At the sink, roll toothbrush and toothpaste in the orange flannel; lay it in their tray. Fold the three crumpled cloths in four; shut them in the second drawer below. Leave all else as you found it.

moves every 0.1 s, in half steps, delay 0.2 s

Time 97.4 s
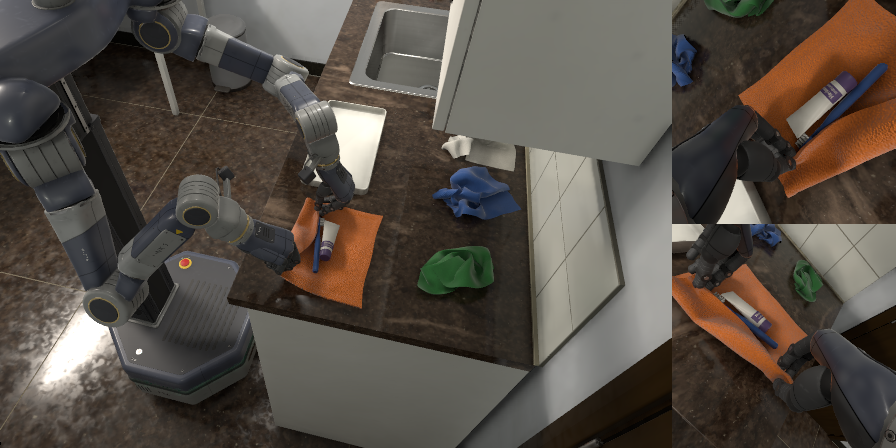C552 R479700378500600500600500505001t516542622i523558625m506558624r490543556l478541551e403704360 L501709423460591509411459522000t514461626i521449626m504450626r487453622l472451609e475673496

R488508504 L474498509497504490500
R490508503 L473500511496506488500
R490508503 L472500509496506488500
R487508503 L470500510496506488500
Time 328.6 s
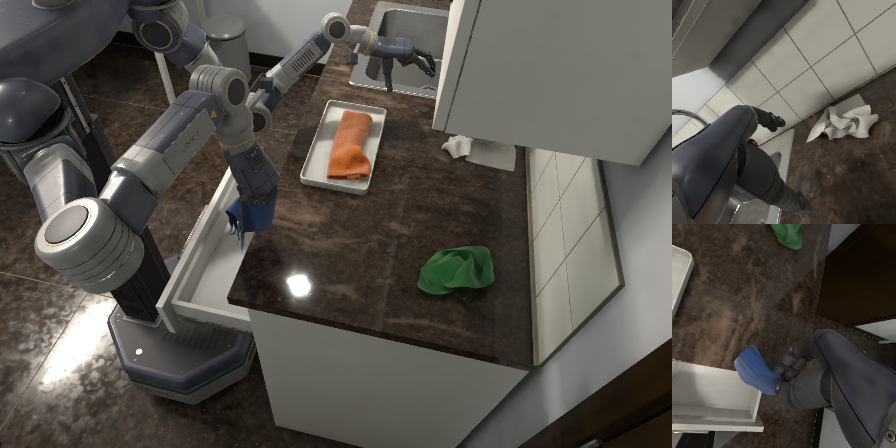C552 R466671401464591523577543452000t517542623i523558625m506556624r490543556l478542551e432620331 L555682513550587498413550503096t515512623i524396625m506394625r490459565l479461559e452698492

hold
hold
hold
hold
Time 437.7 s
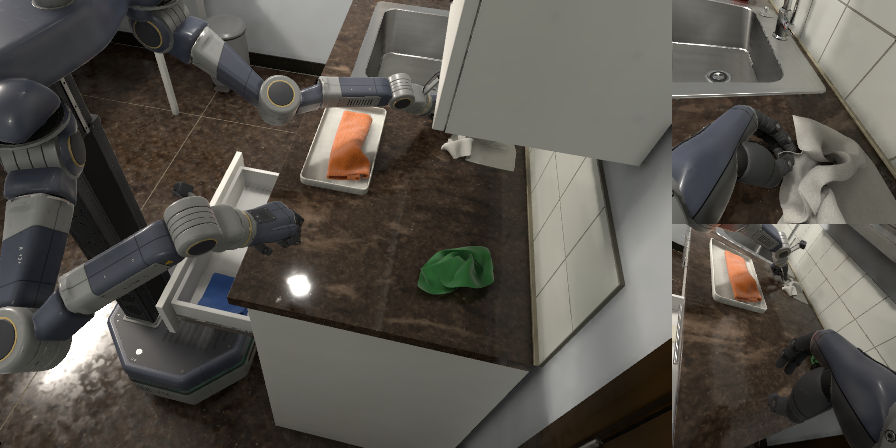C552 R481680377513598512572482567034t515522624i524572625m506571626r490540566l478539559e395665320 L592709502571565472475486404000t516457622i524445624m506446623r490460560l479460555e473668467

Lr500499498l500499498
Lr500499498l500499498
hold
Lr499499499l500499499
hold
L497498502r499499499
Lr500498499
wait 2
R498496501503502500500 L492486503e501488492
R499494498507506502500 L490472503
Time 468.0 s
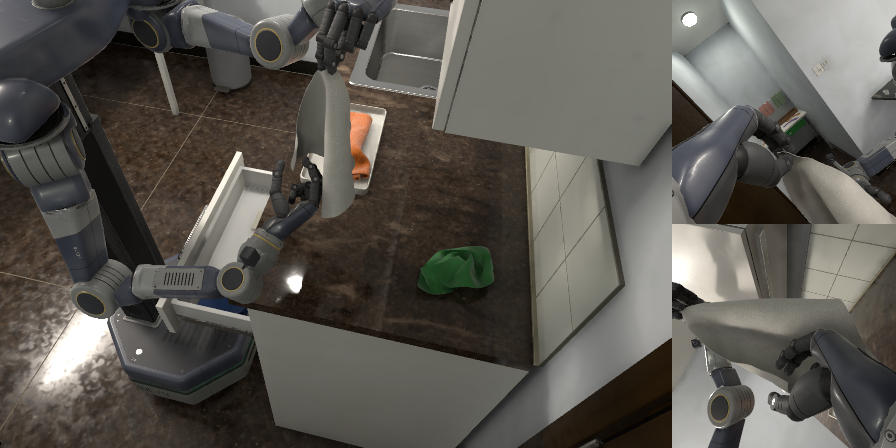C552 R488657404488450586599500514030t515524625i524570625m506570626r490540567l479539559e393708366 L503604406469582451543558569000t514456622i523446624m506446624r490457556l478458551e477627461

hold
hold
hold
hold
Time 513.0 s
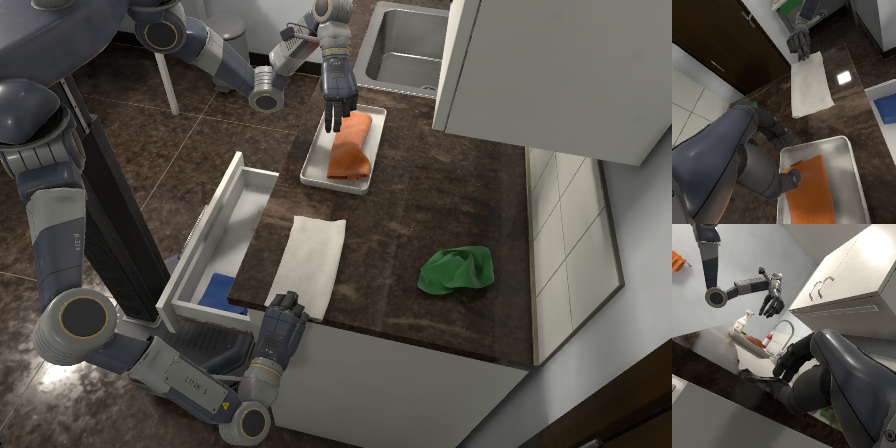C552 R486709360524557578517418555002t516539623i524556624m506557624r490541561l478540555e414659322 L504677462501600491485509599034t515478624i524429625m507429625r490460566l479461559e461689507

R497496500t500504499i499498500m500498500r500500499l500500499
Rt500505498i499497499m500498499r500501498
Rt500507498m499497499l500501498
Rt501508498i499496499m499496499r499501498
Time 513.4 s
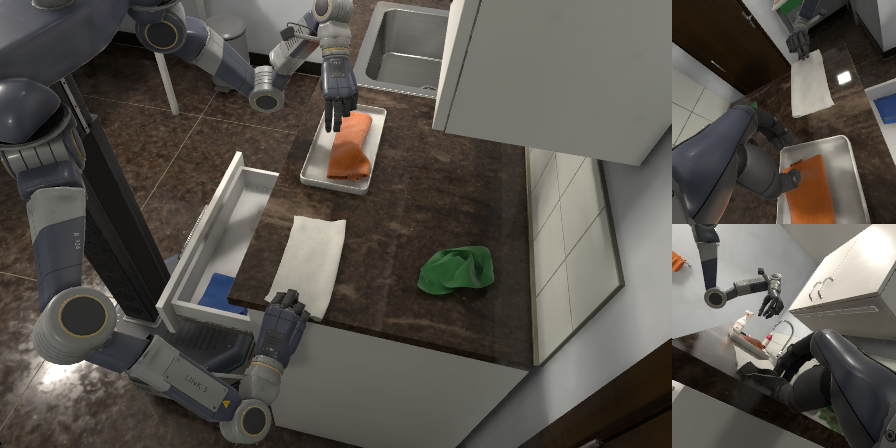C552 R486709360524557578517418555000t516541622i523556624m506556624r490541561l478540555e414658322 L504677462501600491485509599034t515478624i524429625m507429625r490460566l479461559e461689507

Rt501509497i499495499
Rt501510496i499494498m500495498r500500498l501500499
Rt501512495i499493497m500494497l501500498
Ri499493498r500501498
Rl500501499
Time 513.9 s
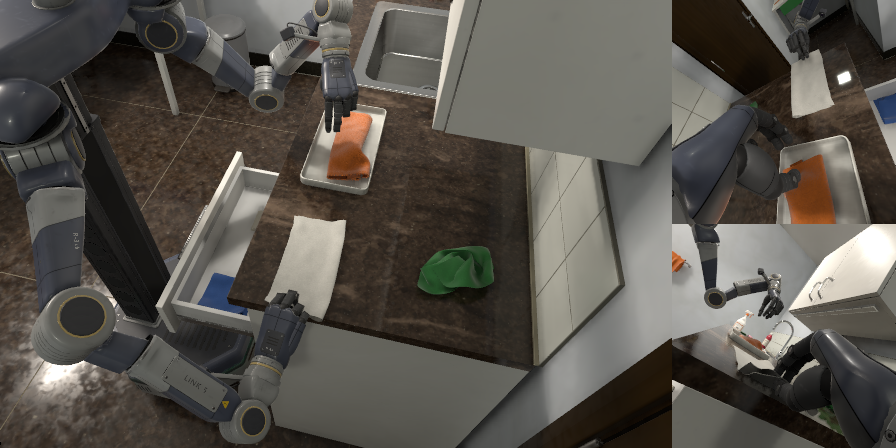C552 R486709360524557578517418555000t515541623i523556624m506555624r490542558l478541553e414658322 L504677462501600491485509599034t515478624i524429625m507429625r490460566l479461559e461689507

hold
hold
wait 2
Re497514502
Re488528504
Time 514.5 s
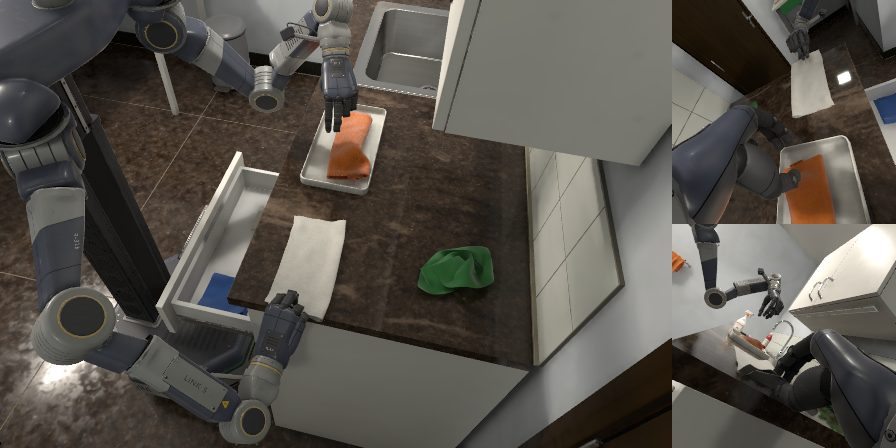C552 R486709360524557578517418555000t515541623i523556625m506555624r490543556l478542551e414658322 L504677462501600491485509599034t515478624i524429625m507429625r490460566l479461559e461689507

Re485536507
Re484538509
Re486538511
Re488534511
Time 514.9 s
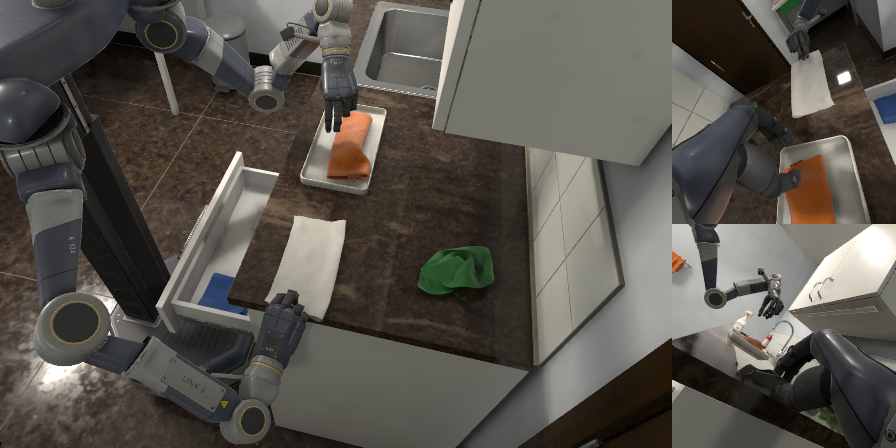C552 R486709360524557578517418555000t515541623i523556625m506555624r490543556l478542551e411663323 L504677462501600491485509599034t515478624i524429625m507429625r490460566l479461559e461689507

Re491536514
Re493538518
Re496536518
Re497534520
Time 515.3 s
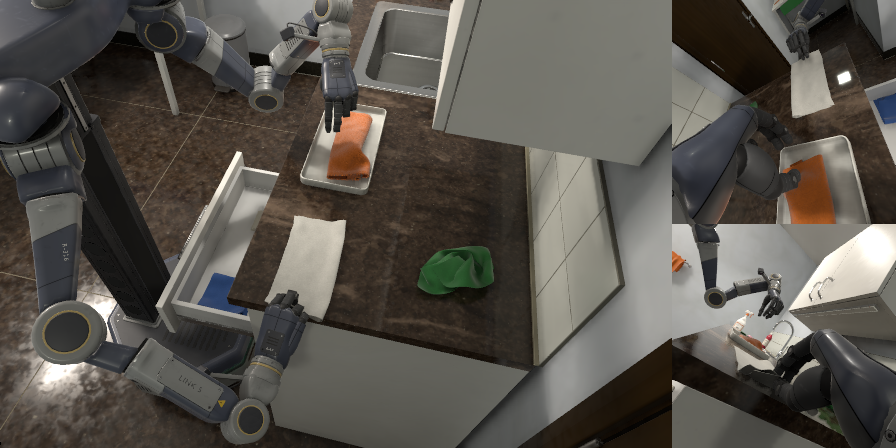C552 R486709360524557578517418555000t515541623i523556625m506555624r490543556l478542551e407671325 L504677462501600491485509599034t515478624i524429625m507429625r490460566l479461559e461689507

R498496504498500501500
R499490508492498503500e496504501
R501482512485498504500e491492492
R502478516481498505500e490484487
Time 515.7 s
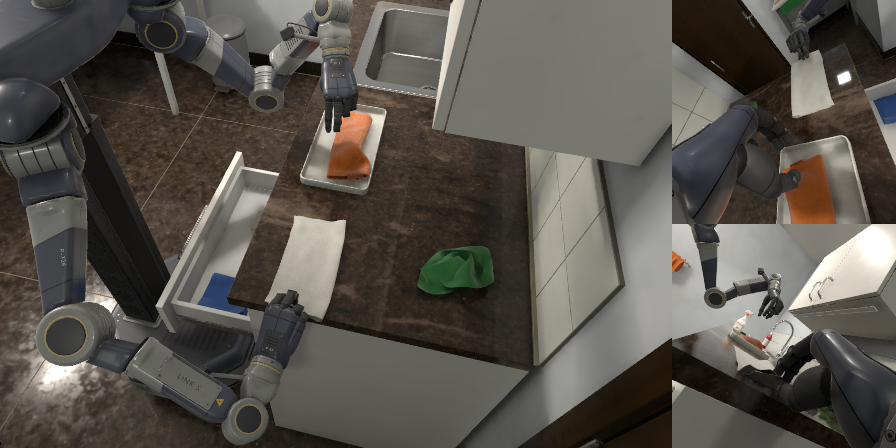C552 R486709360523558578517418555000t515541623i523556625m506555624r490543556l478542551e406677328 L504677462501600491485509599034t515478624i524429625m507429625r490460566l479461559e461689507

R500474520479498506500e489480486
R503472523476498505500
R504472525473498508500
R504474525473498508500
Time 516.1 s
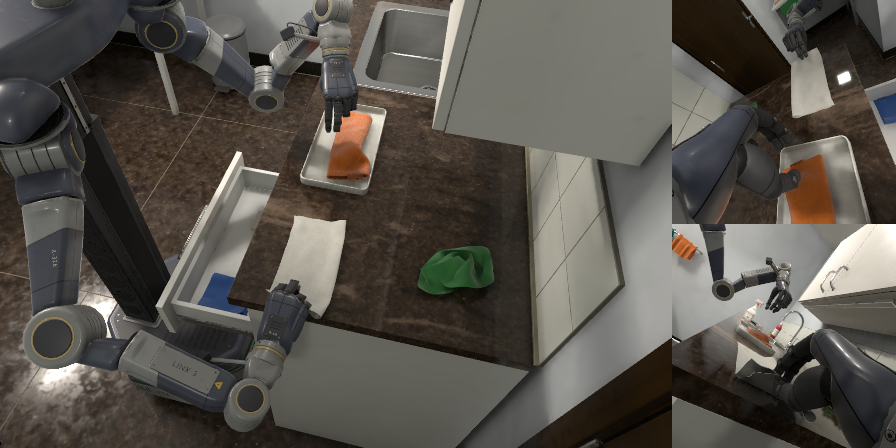C552 R487705362520567571519426564000t515541623i523556625m506555624r490543556l478542551e403675326 L504677462501600491485509599034t515478624i524429625m507429625r490460566l479461559e461689507

R502474526475496507500
R503474528475498507500
R504474532474498505500
R505474534472498506500
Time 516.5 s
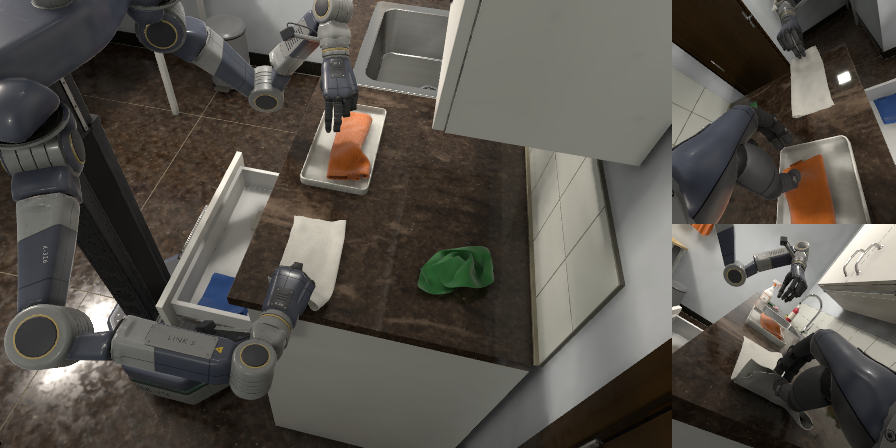C552 R488700367514582555521443580000t515541623i523556625m506555624r490543556l478542551e403666322 L504677462501600491485509599034t515478624i524429625m507429625r490460566l479461559e461689507

R505474536472498506500
R506476538472498506500
R506480538472498506500
R506484538474498505500
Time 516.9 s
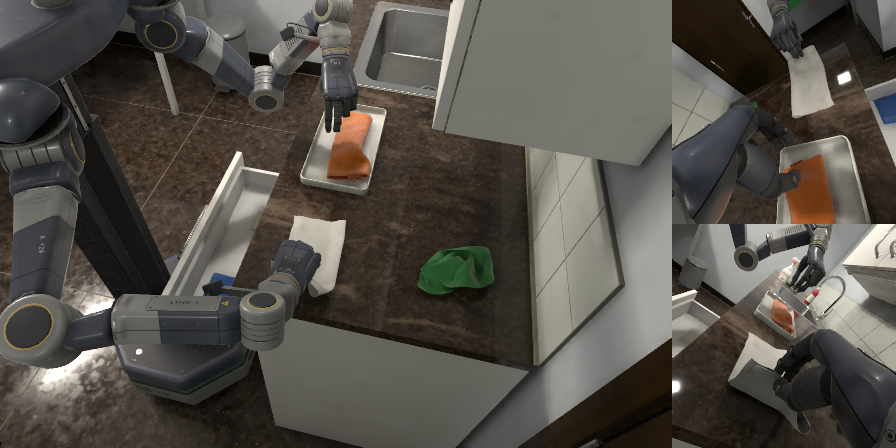C552 R489695373509592539522460589000t515541623i523556625m506555624r490543556l478542551e406655319 L504677462501600491485509599034t515478624i524429625m507429625r490460566l479461559e461689507

R506490538474498505500
R506494538475498507500
R505496539476498505500
R505496539475498504500
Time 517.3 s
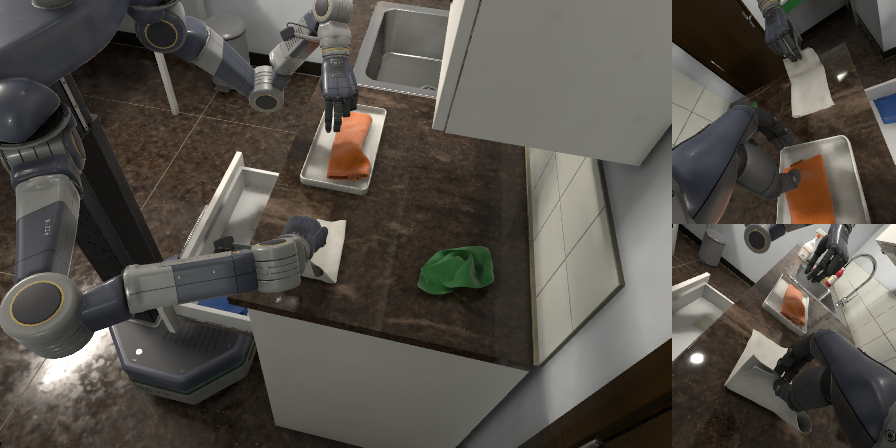C552 R491692381504599516522484596000t515541623i523556625m506555624r490543556l478542551e415643319 L504677462501600491485509599034t515478624i524429625m507429625r490460566l479461559e461689507

R505496539475500504500
R505498536476500505500
R505498536476498505500
R505498536476498505500
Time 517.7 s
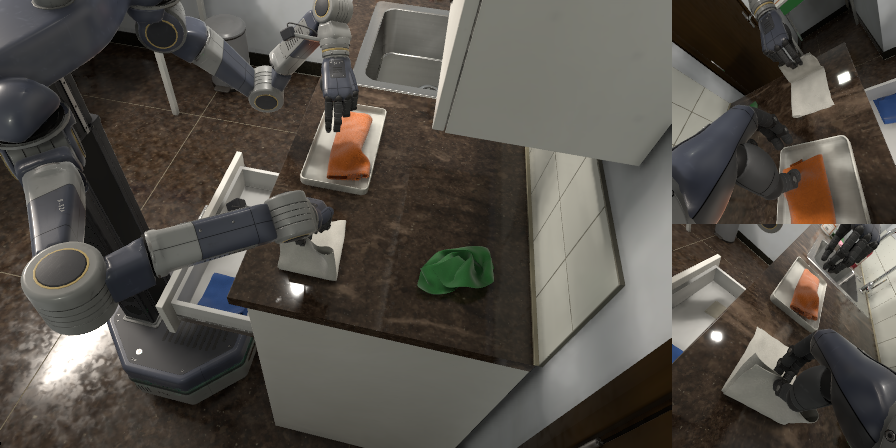C552 R492691389500600497522503598000t515541623i523556625m506555624r490543556l478542551e425632324 L504677462501600491485509599034t515478624i524429625m507429625r490460566l479461559e461689507

R505500536476500505500
R504504538476500505500
R504508538477500503500
R505512536477500503500
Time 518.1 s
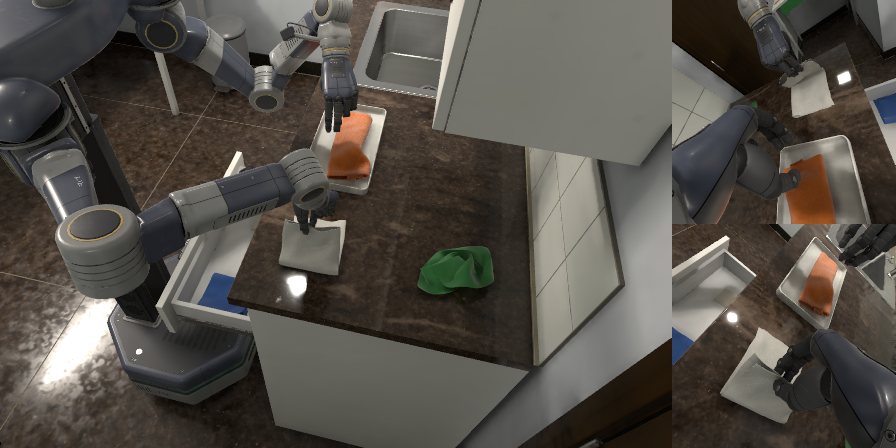C552 R494691396495598479520522596000t515541623i523556625m506555624r490543556l478542551e435623333 L504677462501600491485509599034t515478624i524429625m507429625r490460566l479461559e461689507

R505516536478500504500
R504520535478500504500
R504522532478500504500
R503522530480500503500
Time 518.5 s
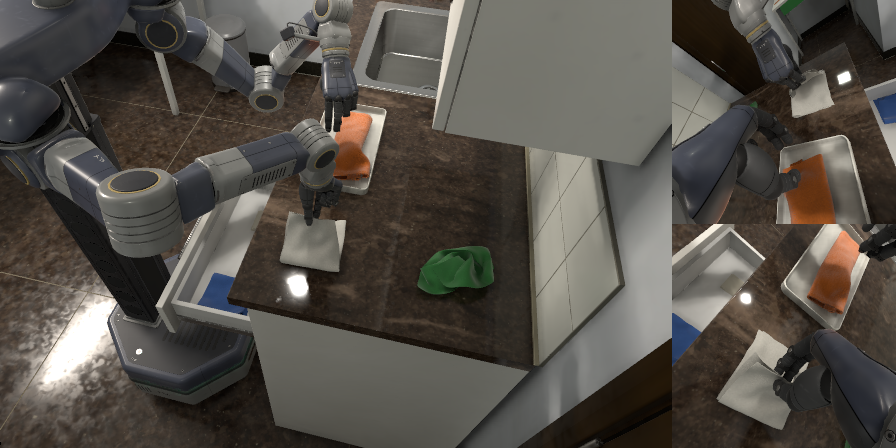C552 R495694404492592462519539590000t515541623i523556625m506555624r490543556l478542551e445618345 L504677462501600491485509599034t515478624i524429625m507429625r490460566l479461559e461689507

R502520529481500505500
R502520526481500505500
R502522526480500503500
R501524524480500503500
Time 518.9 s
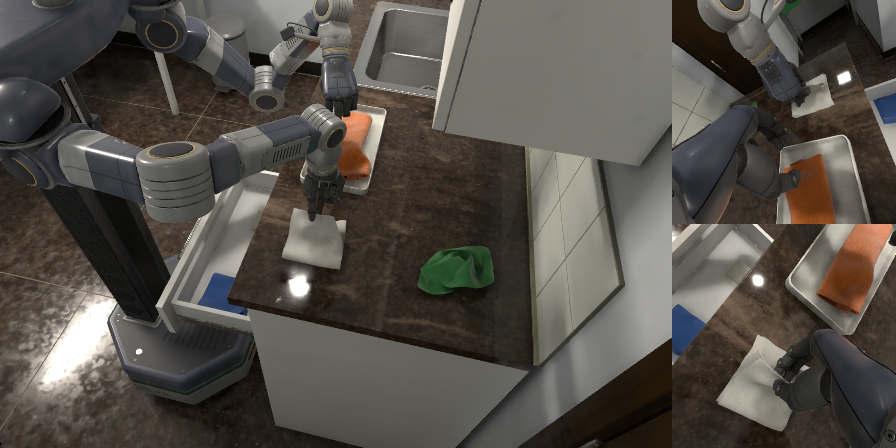C552 R496699410488584448518554583000t515541623i523556625m506555624r490543556l478542551e453618358 L504677462501600491485509599034t515478624i524429625m507429625r490460566l479461559e461689507

R503524523482500503500
R501522522485500504500
R499520516487500503500
R498514511490498500500
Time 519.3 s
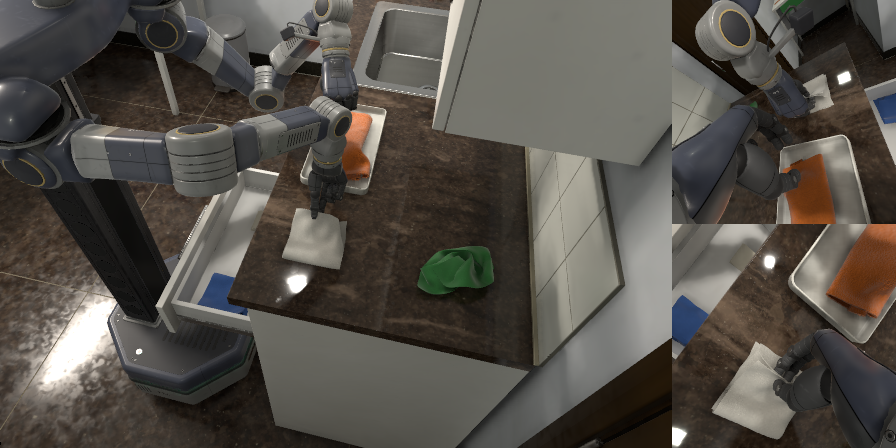C552 R497704415486575436516566574000t515541623i523556625m506555624r490543556l478542551e458621372 L504677462501600491485509599034t515478624i524429625m507429625r490460566l479461559e461689507

R498508507494498499500
R500502503497500500500
hold
hold
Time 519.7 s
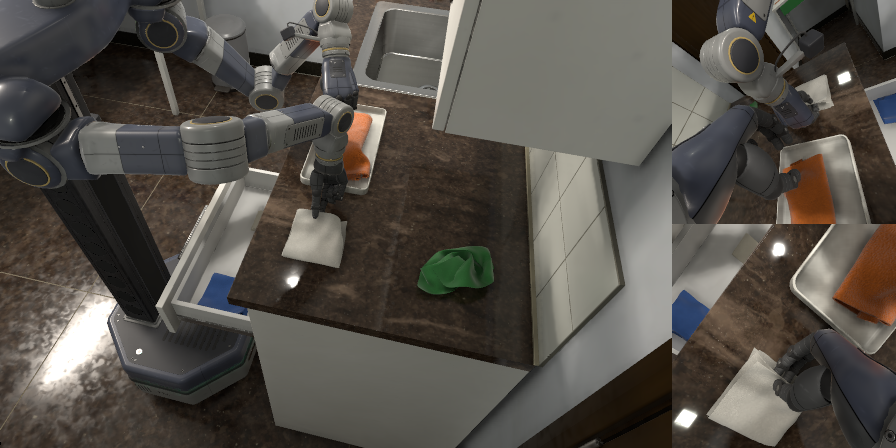C552 R497707418485570430514572568000t515541623i523556625m506555624r490543556l478542551e460624379 L504677462501600491485509599034t515478624i524429625m507429625r490460566l479461559e461689507

R496498498
hold
R498498501
R498500504
R499502508
R500502510
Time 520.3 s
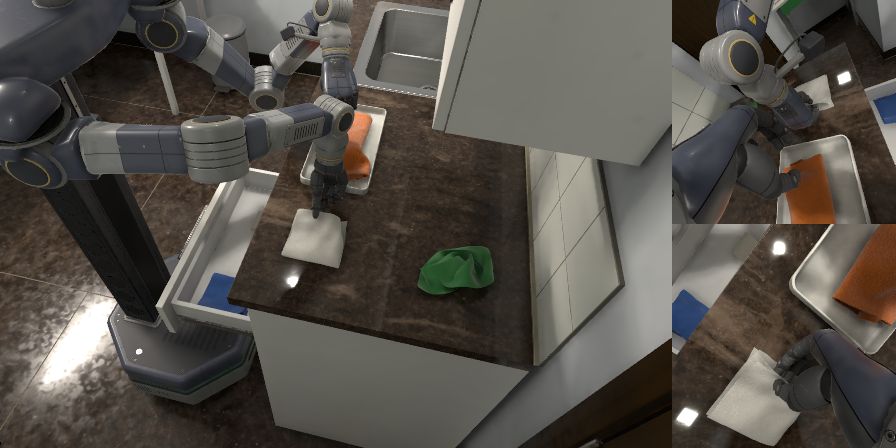C552 R498707418485569429515572568000t515541623i523556625m506555624r490543556l478542551e460624380 L504677462501600491485509599034t515478624i524429625m507429625r490460566l479461559e461689507

R500500510
R499500508
R499500508t501511496m500495498
R499498506t500504499i500497499m500498500r500498504l500500502
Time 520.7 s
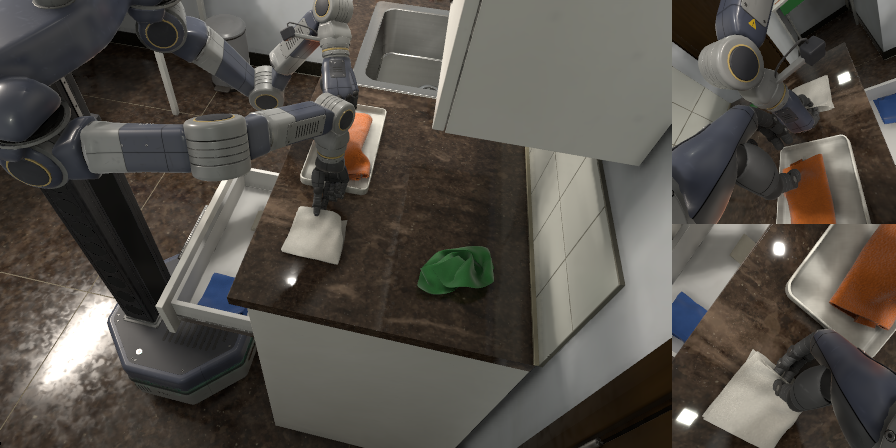C552 R498708420485569429515572568000t515541623i523556625m506555624r490543556l478542551e460625382 L504677462501600491485509599034t515478624i524429625m507429625r490460566l479461559e461689507

R498496504t500494501i500504500m500505501r500496506l501497505
R497494502t499491502i501505501m500506501r500498505l501496506
R498494504t499488502i500508501m500508501r500500503l501498506
R500494507503500500500t500493501i500505500r500500502
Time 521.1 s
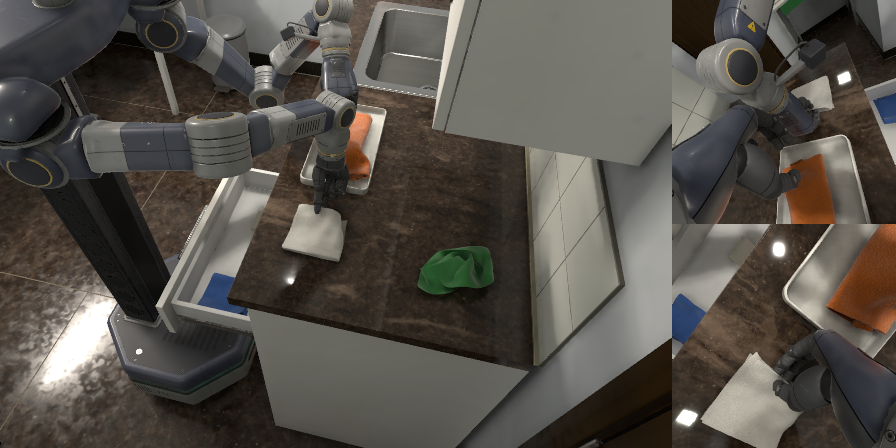C552 R498708422485569429514572568001t515540623i523556625m506556625r490541560l478541553e461625383 L504677462501600491485509599034t515478624i524429625m507429625r490460566l479461559e461689507

R500494510t500495500i500504500m500504500r500500502
R500494513502500499500r500500502l500500501
R500492513503500498500t500496500i500504500m500503500r500500502
R500490510504500499500r500500502
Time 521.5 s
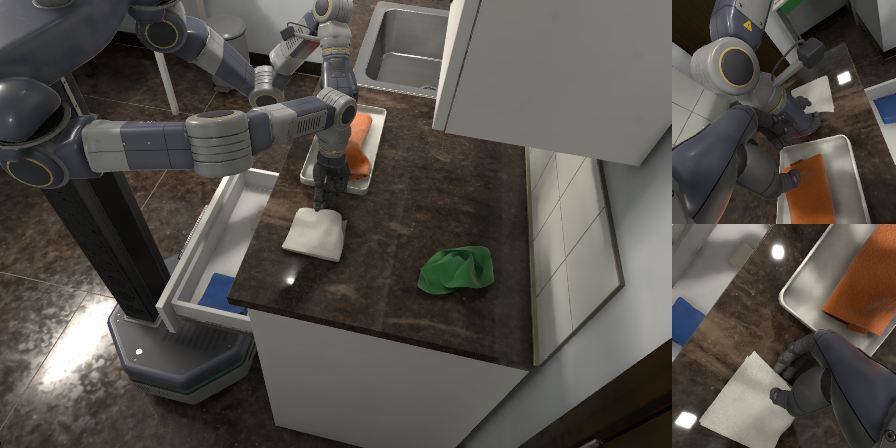C552 R499706424485570430514571569019t515530625i523564625m506564626r490540563l479539559e461625384 L504677462501600491485509599034t515478624i524429625m507429625r490460566l479461559e461689507

R500488503506500498500m500503500
R498482497506500498500
R495474494509502498500t500499500i500501500
R495466494513502497500
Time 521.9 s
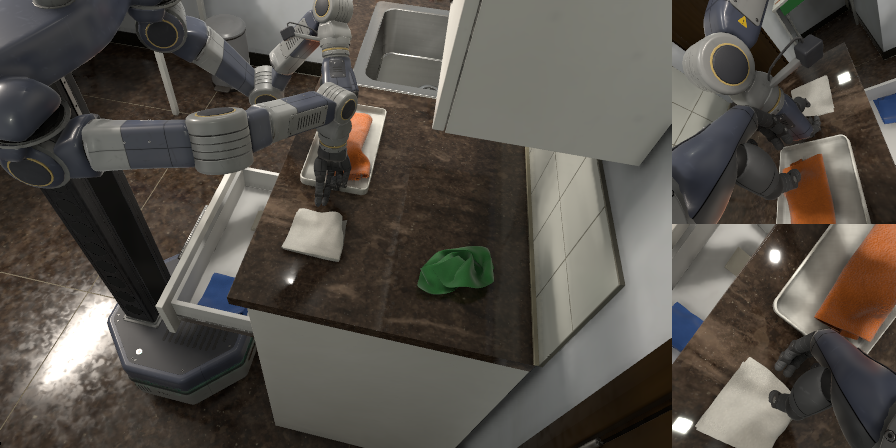C552 R499705427486572432515569571026t515526625i523567625m506567626r490540566l479539560e461625384 L504677463501600491485509599034t515478624i524429625m507429625r490460566l479461559e461689507

R494460492515502496500t500499500i500501500m500501500
R494458489515502496500
R494460489516504498500t500499500i500501500
R493464490516504498500
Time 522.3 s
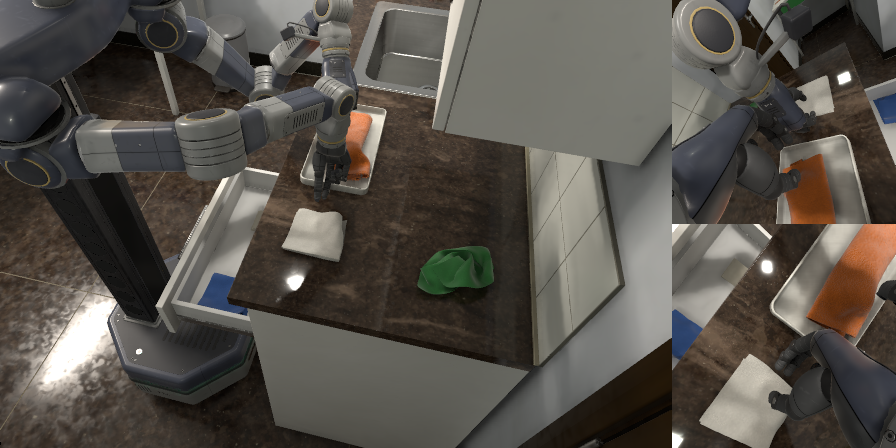C552 R499699426486577438517564575027t515526625i523568625m506568625r490540566l479539560e459620377 L504677462501600491485509599034t515478624i524429625m507429625r490460566l479461559e461689507

R492468486515504496500
R491472482515504496500
R487474477516504495500
R484476469515506493500
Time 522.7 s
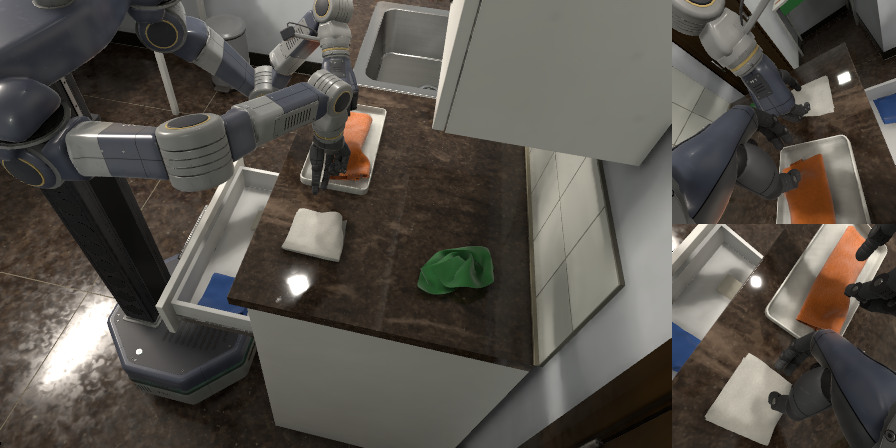C552 R498690424487585449521552583029t515525625i524569625m506569625r490540566l479539560e456616368 L504677462501600491485509599034t515478624i524429625m507429625r490460566l479461559e461689507

R482476463516506495500
R480478457516508495500
R479478453516508495500
R477480450518508494500
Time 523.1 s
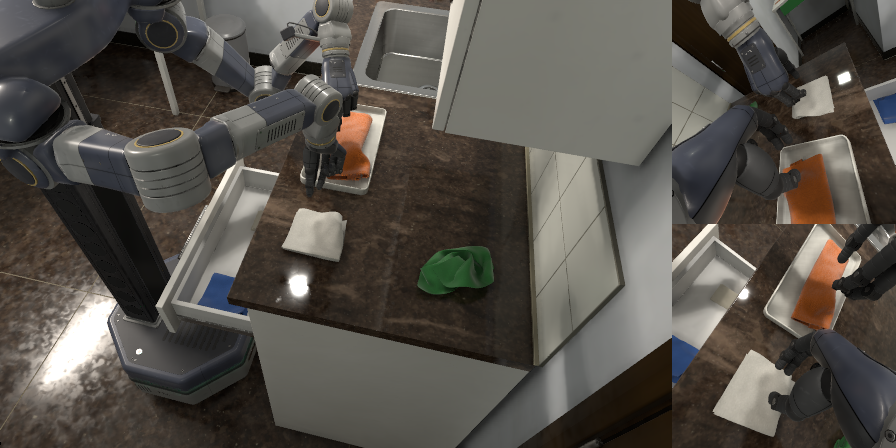C552 R495685418489591461526541587029t514525625i524569626m506569625r490540566l479539560e449613355 L504677462501600491485509599034t515478624i524429625m507429625r490460566l479461559e461689507

R476480445518510494500e447512430
R476482443516510495500e445532428
R478484441516510495500e443542433
R479484443516510495500e441546439
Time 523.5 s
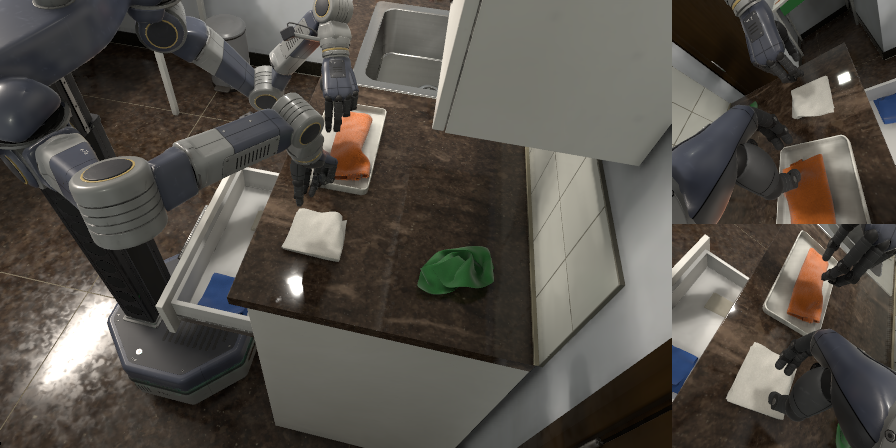C552 R491681408491596474534528590029t514525625i524569626m506569625r490540566l479539560e438613340 L504677462501600491485509599034t515478624i524429625m507429625r490460566l479461559e461689507

R479486443516510495500
R479488446515510493500
R482490446515512493500
R482490443515512493500
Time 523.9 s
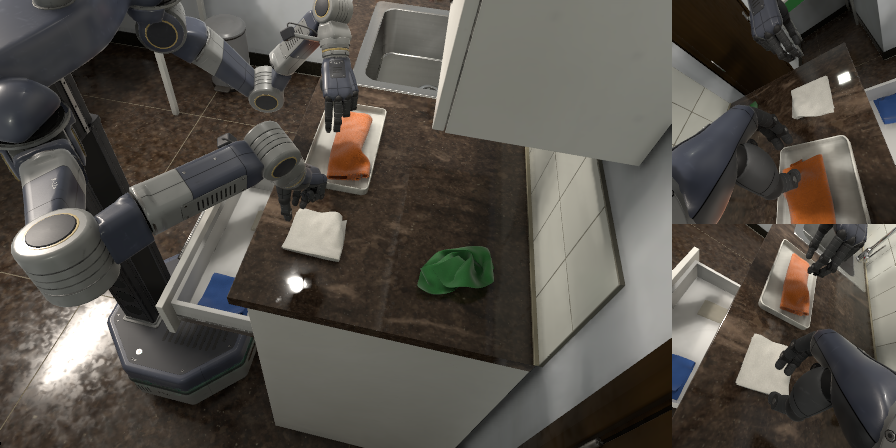C552 R487678395494599487542514590029t514525625i524569626m506569625r490540566l479539560e424621325 L504677462501600491485509599034t515478624i524429625m507429625r490460566l479461559e461689507

R482490441516514491500
R480492437516516491500
R479492433514518489500
R479492430514518489500
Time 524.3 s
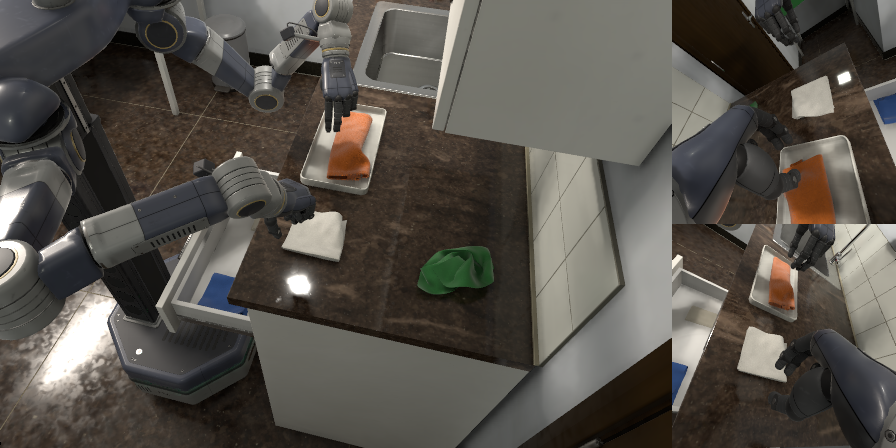C552 R484676384499600498549503587029t514525625i524569626m506569625r490540566l479539560e408627317 L504677462501600491485509599034t515478624i524429625m507429625r490460566l479461559e461689507

R479494433514518489500
R481494436513518490500
R482494441511516492500
R484496447510516493500e452536504
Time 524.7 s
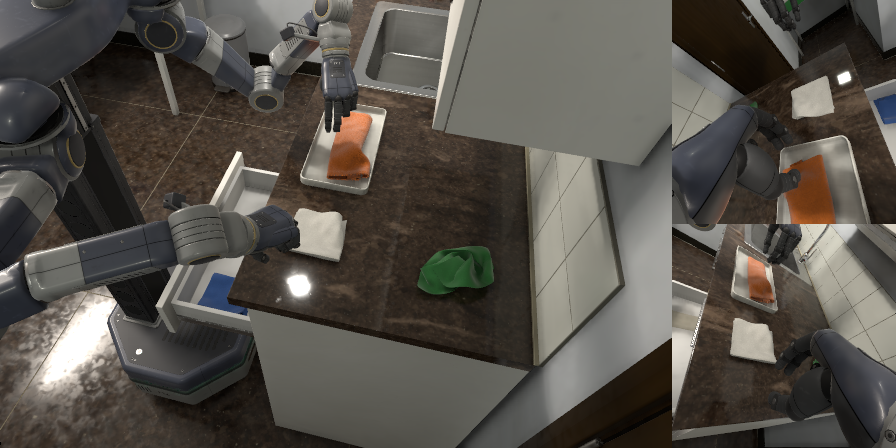C552 R479674368509599510562486577029t514525625i524569626m506569625r490540566l479539560e389635314 L504677462501600491485509599034t515478624i524429625m507429625r490460566l479461559e461689507

R487496457508514494500e461532505
R490496467506510495500e471520505
R493498480504506495500
R495500494
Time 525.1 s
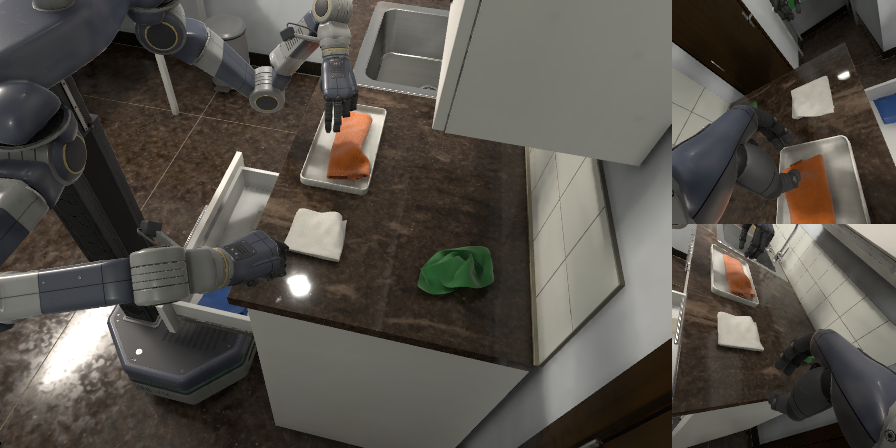C552 R477673356517597517569476568029t514525625i524569626m506569625r490540566l479539560e377642314 L504677462501600491485509599034t515478624i524429625m507429625r490460566l479461559e461689507

hold
hold
L497502482500504500500t500498500i499501500m499501500e501498504
L494506462502506499500t500494499i499503499m499503499r500499498l500500498e503494508
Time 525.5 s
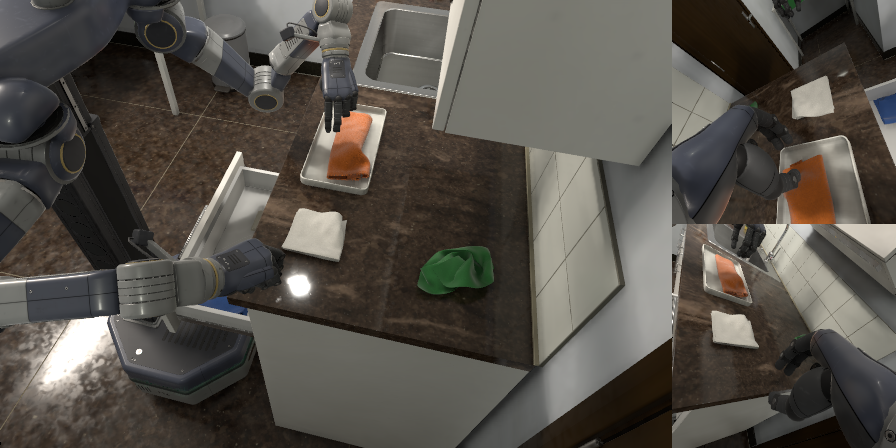C552 R476673353519596518571473566029t514525625i524569626m506569625r490540566l479539560e374644315 L504677462501600491485509599034t515478624i524429625m507429625r490460566l479461559e461689507

L490510447502506499500t500499500i500501500m500501500r500499500l500499500e506492511
L489512436502508499500t500495499i500503499m500503499r500500499l500500499e510486513
L488514429503510500500t500500501i500499500m500500501r500500501l500500501e514480509
L489518423503510500500t500495500i500502500m500502500r500500499l500500499e517484489
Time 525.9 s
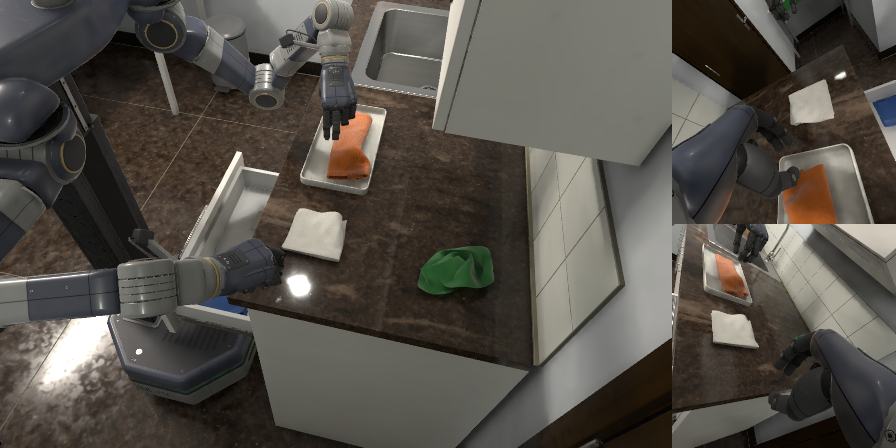C552 R476673353519596518571474566029t514525625i524569626m506569625r490540566l479539560e374643315 L503678454501600492489508599028t515474623i523431625m506431625r490459565l479461558e462688508

L487520417503510500500t500501500i500499500m500500501r500500501l500500501e517492469
L486520413502512499500t500495499i500503500m500503499r500500499l500500499
L487520414502512499500t500503501i500500501m500499501r500500501l500500501
L487522417503512500500m500499500
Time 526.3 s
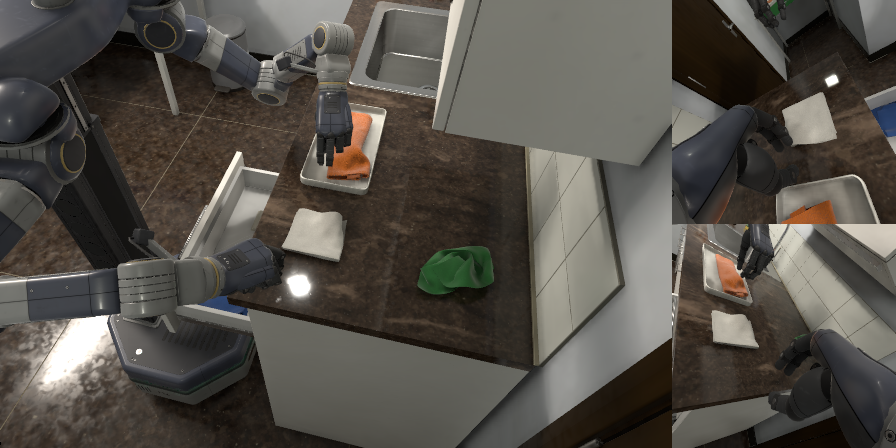C552 R476673353519596518571474566029t514525625i524569626m506569625r490540566l479539560e374643315 L501682437500600495497505600025t515472624i524432625m506432625r490459565l478461559e465684506

L488524421503512500500m500499501
L489524430502510499500t500501500i500501500m500501500
L489522440502508499500
L490520447502508499500
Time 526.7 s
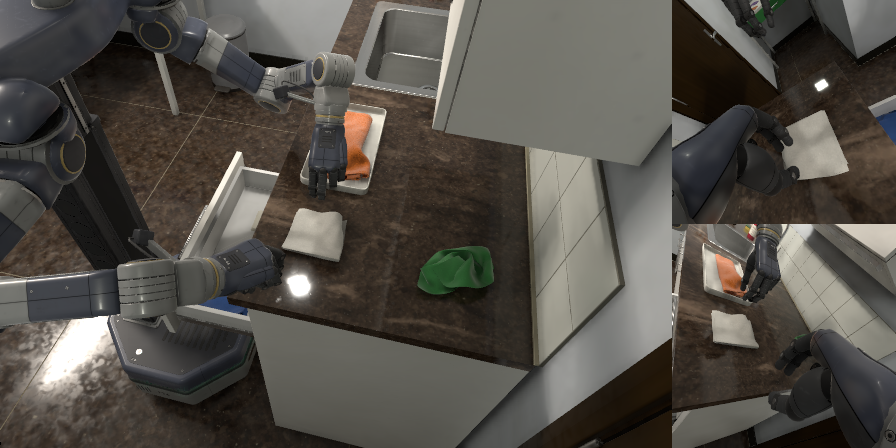C552 R476673353519596518571474566029t514525625i524569626m506569625r490540566l479539560e374643315 L499687420499600498505502600027t515474624i524432626m506432625r490460566l478461559e469682496

L492522456503508498500
L494524462504508499500
L493524465504508499500
L493526468504506499500
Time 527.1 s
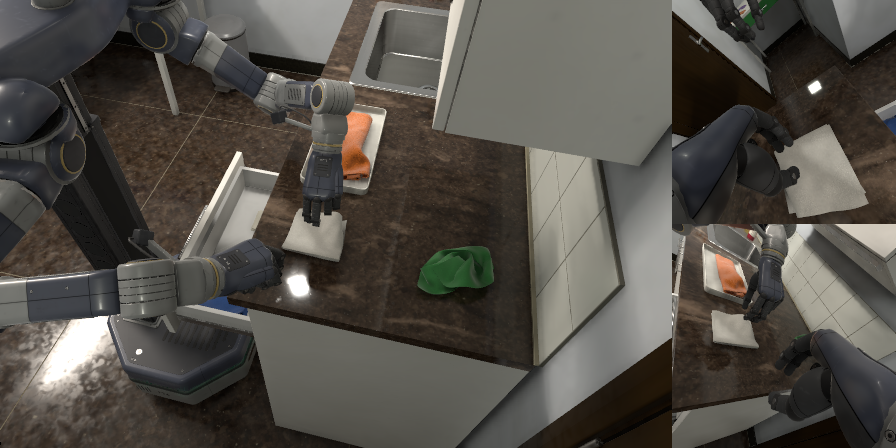C552 R476673353519596518571474566029t514525625i524569626m506569625r490540566l479539560e374643315 L497693406500600501513499599026t515474624i524433626m506433625r490460566l478461559e470681488

L495526471503506498500
L496526475503506498500
L495524484
L497522490500502500500
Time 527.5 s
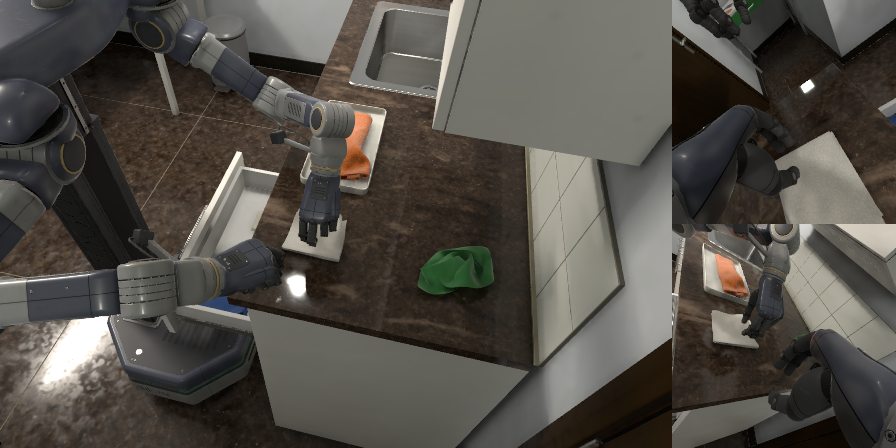C552 R476673353519596518571474566029t514525625i524569626m506569625r490540566l479539560e374643315 L496699398501600504518496598026t515474624i524433626m506433625r490460566l478461559e471679482

L496522495500502500500e499500498
L497520500
L498520501
L498520501
